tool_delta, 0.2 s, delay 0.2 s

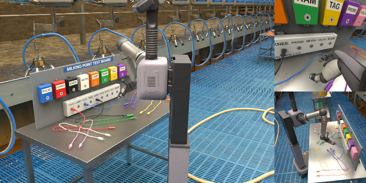R -142 644 1937, -62 77 -15, -15 7 99, 29, tips 13 11 104, 12 68 105, 5 37 62, -9 34 55. Base. Camera 1530, 0 30 95, 100 0 0

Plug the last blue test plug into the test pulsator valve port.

R419559462523498461501t500499500i500500500m500500500r500500500 B500500500
